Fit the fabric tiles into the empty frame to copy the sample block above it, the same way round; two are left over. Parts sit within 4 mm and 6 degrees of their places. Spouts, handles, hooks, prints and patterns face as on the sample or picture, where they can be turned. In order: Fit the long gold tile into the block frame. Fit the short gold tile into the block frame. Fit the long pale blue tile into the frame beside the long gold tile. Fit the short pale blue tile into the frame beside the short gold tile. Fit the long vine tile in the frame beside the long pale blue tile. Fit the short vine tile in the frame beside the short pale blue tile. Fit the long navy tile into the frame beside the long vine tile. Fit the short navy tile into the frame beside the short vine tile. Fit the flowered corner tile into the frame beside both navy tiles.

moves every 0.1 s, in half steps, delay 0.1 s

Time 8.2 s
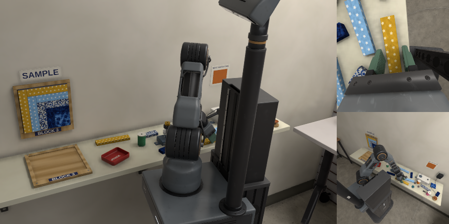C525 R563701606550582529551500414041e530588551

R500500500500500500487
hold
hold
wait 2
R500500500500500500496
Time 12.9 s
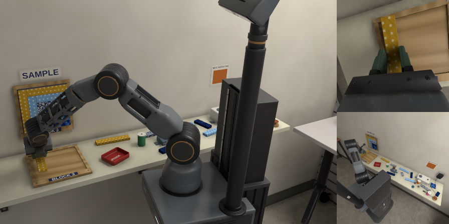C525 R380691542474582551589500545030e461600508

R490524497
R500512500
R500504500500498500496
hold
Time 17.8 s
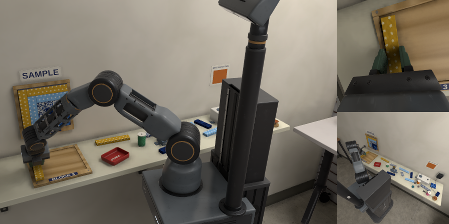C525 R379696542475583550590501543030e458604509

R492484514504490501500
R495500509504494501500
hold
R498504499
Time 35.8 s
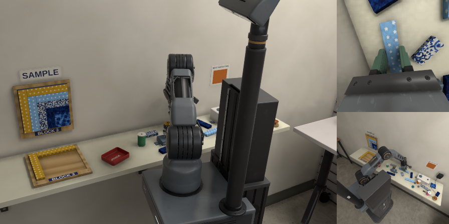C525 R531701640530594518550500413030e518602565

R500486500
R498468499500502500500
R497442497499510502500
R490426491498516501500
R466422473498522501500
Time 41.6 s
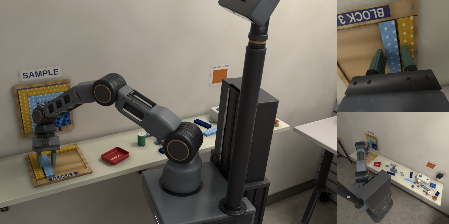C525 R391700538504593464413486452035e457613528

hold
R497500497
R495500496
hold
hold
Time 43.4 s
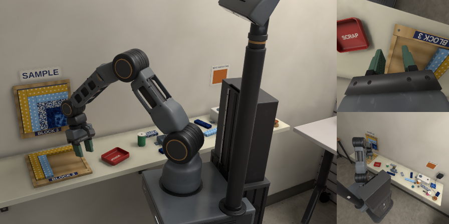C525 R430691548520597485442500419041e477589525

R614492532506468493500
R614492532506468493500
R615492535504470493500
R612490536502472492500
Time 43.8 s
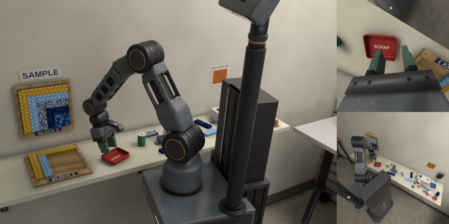C525 R454689555526596495462505408041e489581524

R612490536502476494500
R612492538504478495500
R612492538504482495500
R609492541504484495500
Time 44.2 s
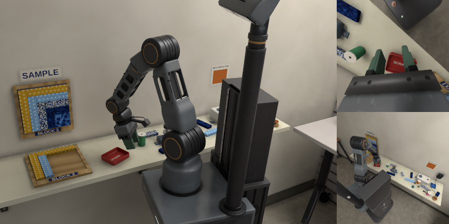C525 R481687563531595502481508402041e504575522

R608494545503486497500
R608494549504486495500
R604494556504488495500
R600496564504488495500
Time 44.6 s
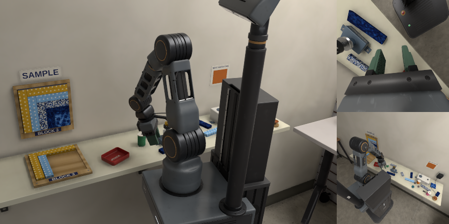C525 R503686572533594507492511401041e512574521

R595498573504486493500
R591502580505484491500
R586504582503482490500
R587504585503480490500
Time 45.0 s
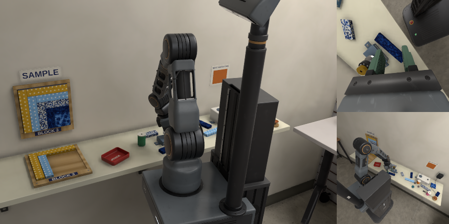C525 R523686586536592513503513401041e517575529

R588506583503476490500
R588508583503474489500
R587508585502474488500
R587508585502472486500
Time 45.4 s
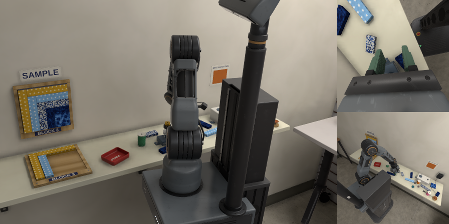C525 R538687600539590519518513402041e521578536

R587510585500470485500
R588512583501468484500
R587514585501468484500
R584516582501468484500
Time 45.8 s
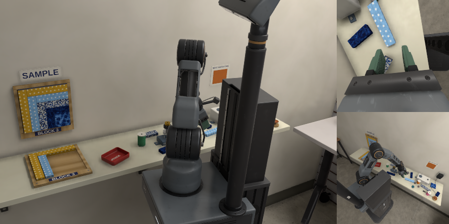C525 R559689619544585528542509410041e529587549

R570518567498472485500
R550522549498476487500
R527522527497484491500
R511520512497490495500
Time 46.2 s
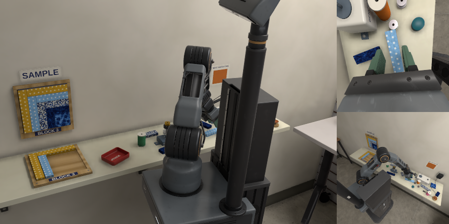C525 R572693631546582535559502419041e535594556

R501510504
R500504500500498500500
hold
R500500500
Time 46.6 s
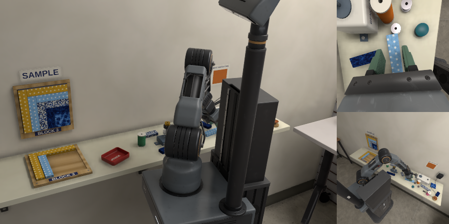C525 R572695632546582536561500421041e535594557

hold
R498504499
R500510500498500499500
R501516498
R500518500
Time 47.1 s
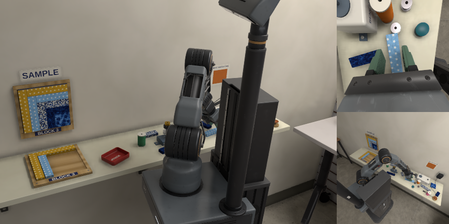C525 R572697632546582535561500421041e535595558

R501516498
R500514500
R500510500
hold
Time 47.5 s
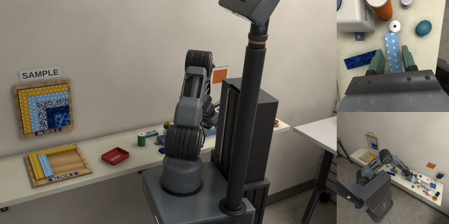C525 R572700632546582535561500421041e536597559

hold
R500500500
R500500500500500500487
hold
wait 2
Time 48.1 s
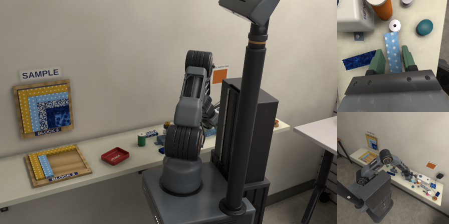C525 R572700632546582535561500421033e536597560

R500500500500500500496
hold
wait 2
R498486499500500500506
R497468497
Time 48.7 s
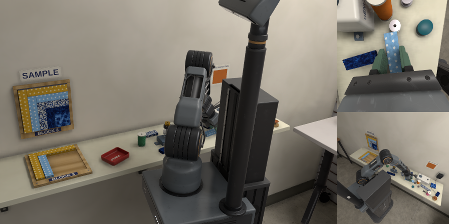C525 R572700632546582535561500421030e536597560

R494444498
R486428498502502501500
R456428495
R422438489501504502500
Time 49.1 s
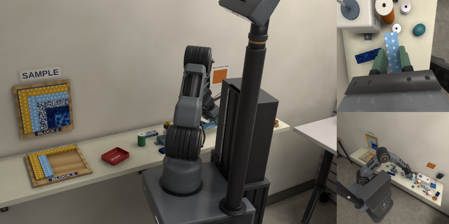C525 R570688631546582536561501420030e534592554

R400452485
R392464484
R388474485502502501500
R387478487502504501500
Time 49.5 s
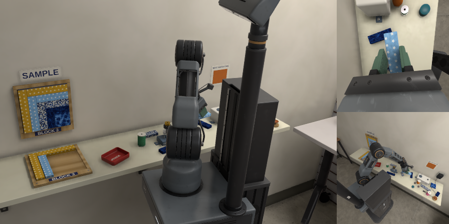C525 R546678628546582535559502419030e522584546

R384484490
R383490492501502502500
R386496491501502502500
R388502485501504502500
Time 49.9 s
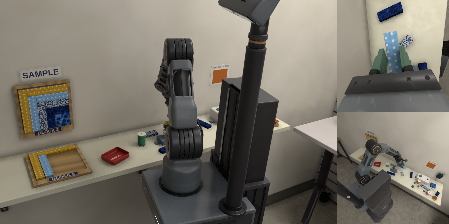C525 R525676627546582536558503418030e515583544

R387506472
R392508463502502501500
R395508454502502501500
R396510450501502502500
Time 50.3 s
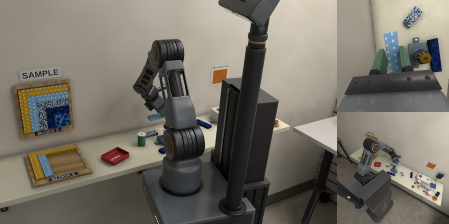C525 R502677621546581536556505417030e506584543

R397512448501504502500
R399512448
R399512447501502502500
R398512444501502502500
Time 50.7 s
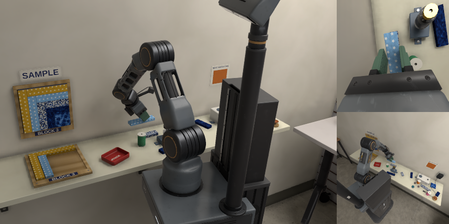C525 R478679609545582536554507416030e494585539

R400512443502502501500
R400512443502502501500
R402512443501504502500
R402512443
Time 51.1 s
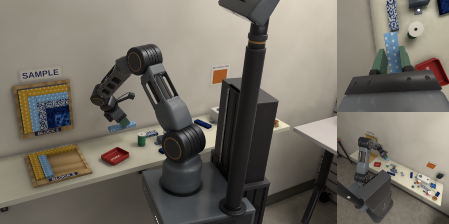C525 R457682597546581536552509415030e484589535

R400514443501502502500
R401514441501502502500
R403514441502502501500
R403512441502502501500
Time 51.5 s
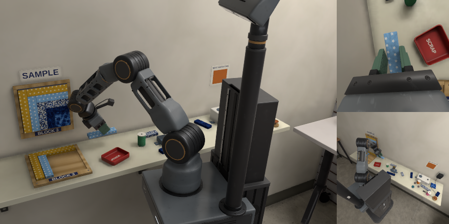C525 R436684585545581536551510414030e473596531

R401514441501502502500
R402514443501502502500
R402516443501504502500
R406518444
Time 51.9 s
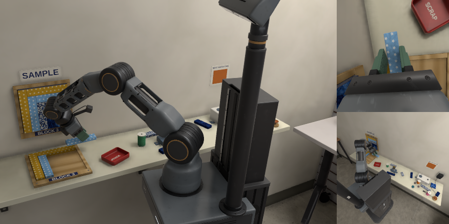C525 R415687573545581536549512413030e461606527

R422520454
R441522466502500501500
R468522482
R489518495
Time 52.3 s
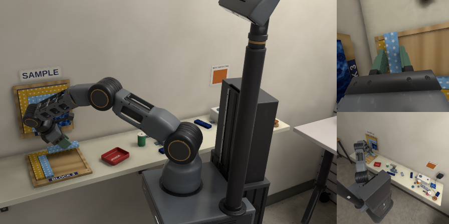C525 R402692566546581537548513413030e453618523

R500510500499502502500
hold
R500500500500500500500
hold
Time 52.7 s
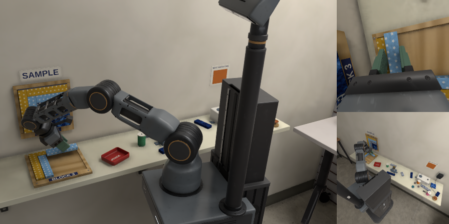C525 R402693566545581537547513413030e453618524

R500500500
R500506500
R500512500
R500514500502498501500
R500516500
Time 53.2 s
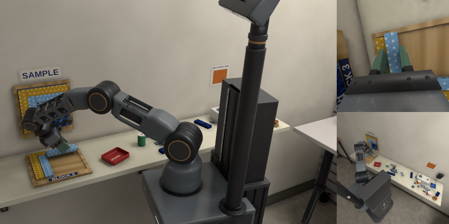C525 R402694566545581537548513413030e453619524

R498514499
R496514501
R496510501
R500508500
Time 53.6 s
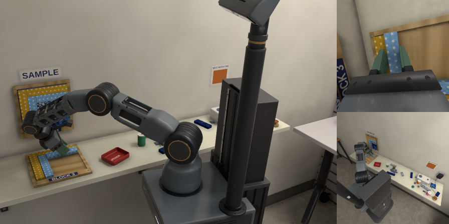C525 R402698566545581538548514413030e452621524

R500504500
R500502500500500500510
R500502500500500500505
hold
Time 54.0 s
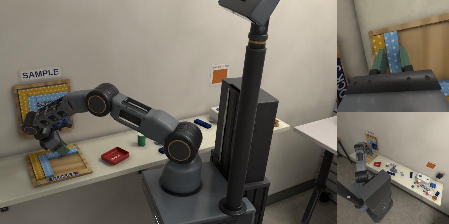C525 R402698566545581538548514413030e452622524

hold
hold
R499500504
R498498506
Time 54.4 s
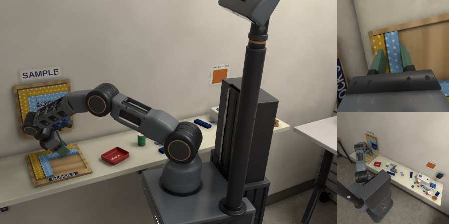C525 R402698566545581538548514413035e452622524

hold
R498500501
hold
hold
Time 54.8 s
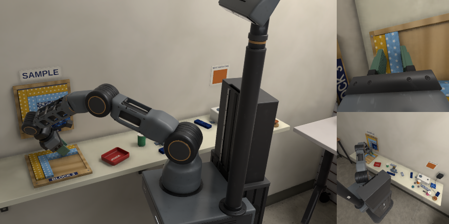C525 R401698567545581538548514413035e451622524

R502484499
R503468497498498499506
R509446498489490501500
R519432499481480501500
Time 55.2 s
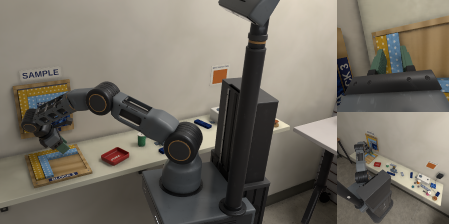C525 R402694566544582537549513414036e452620524

R542418498474470503500
R564416494470464501500
R577418494466462502500
R577426494466464502500
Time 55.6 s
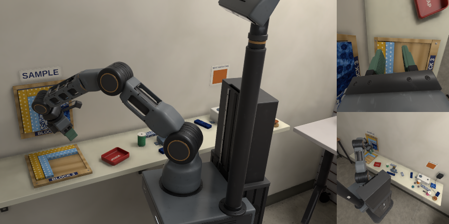C525 R412678565535589530567498426041e463602523

R573450495472468502500
R567476493479474500500
R547494495485482500500
R526500497492490500500
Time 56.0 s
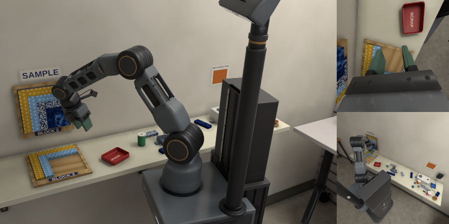C525 R427669564528594520582487445041e481585521

R511500499496496499500
hold
hold
hold
B499500497
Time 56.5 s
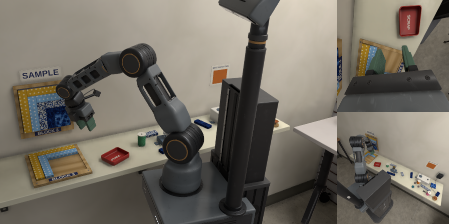C525 R429669564528594519583486447041e482584521

B495500489
B488500476
R501500502 B482501461
R503500503 B477501449
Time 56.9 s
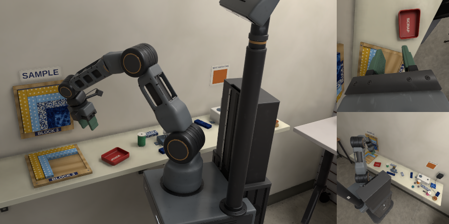C525 R432669567529594518582485444041e484584523

B473502441
B468502433
R504498501500502500500 B465502427
B463503423
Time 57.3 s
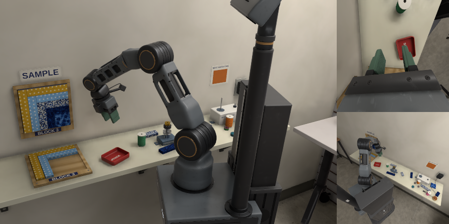C525 R459669589532594512569485429041e504584538

R500500500 B462503421
B462503420
B463503425
B466502428
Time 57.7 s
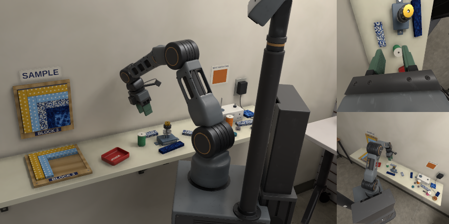C525 R495669608534594504551485415041e527585547

B469502435
B473502443
B477501453
R498500499 B483501466
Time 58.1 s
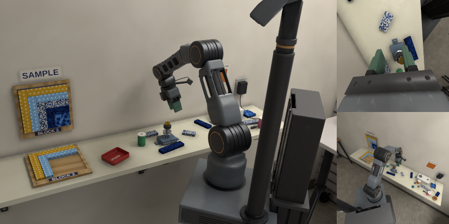C525 R527669617534594498534485407041e546585551

B489501478
B495500488
R496500499500498500500 B501500492
R496500499 B506500484
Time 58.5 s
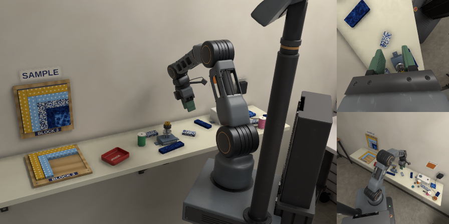C525 R537669618534594496529485405041e550585551

R498500501500500500500 B511500469
B515500454
B519499443
R502500501 B522499434
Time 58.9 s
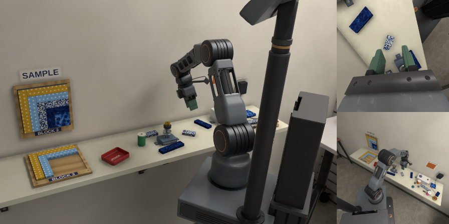C525 R542669624533594493521486403041e550585557

B525499427
B527498422
B528498418
B528498417
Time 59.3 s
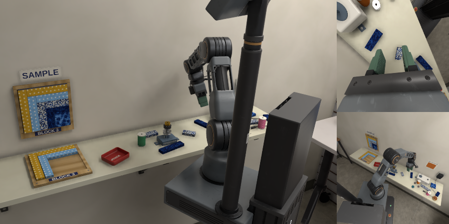C525 R556669633531594487503486401041e552585565

B528498419
B527498422
B524498429
B521499439
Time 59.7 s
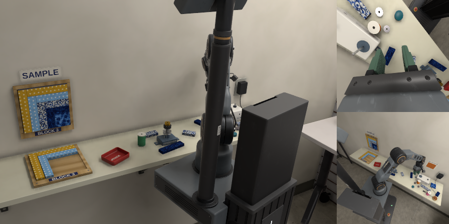C525 R578669642527594480478485404041e557585578

R501500498 B517499450
B514499462
B509499474
R500500500 B504500489
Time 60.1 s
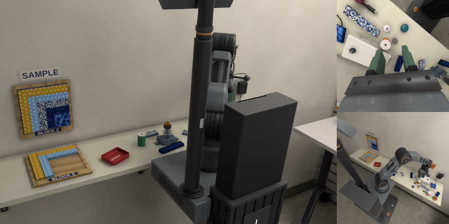C525 R591669644524594476465485408041e561585583

R498500499
hold
hold
hold
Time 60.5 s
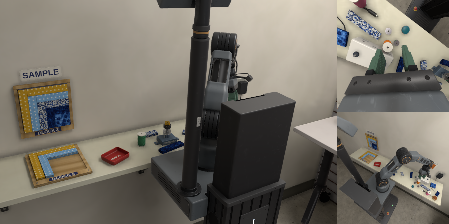C525 R592669644524594476464486408041e561585583

hold
R513510506501492504500
R529520513504482507500
R547534523507470512500
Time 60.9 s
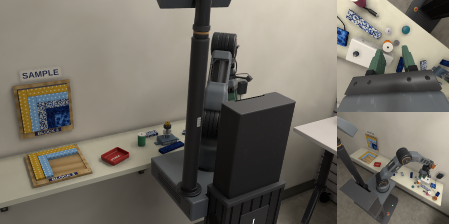C525 R592670644523594477466485407041e561585584

R556542527509462517500
R562556529511458520500
R564564530511454520500
R564568530510452522500
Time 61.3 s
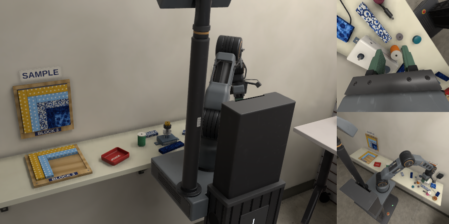C525 R603679650517598487492488401041e568589588

R562566531510452522500
R546560522511462518500
R526554512509470513500
R509538505506480508500
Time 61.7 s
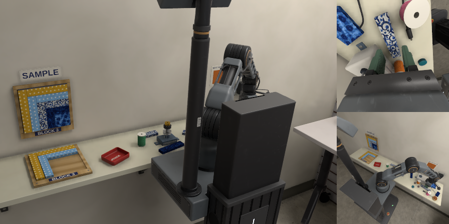C525 R616694655504600498527497404041e580600594

R501524502503488505500
R498510501
R498504499
hold
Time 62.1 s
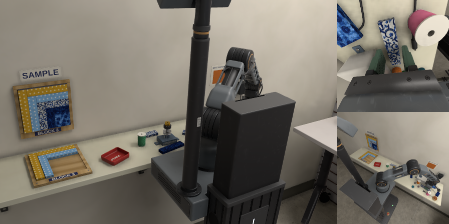C525 R617698656501600500535500406041e581602595

hold
R500504500
R500508500
R500514500
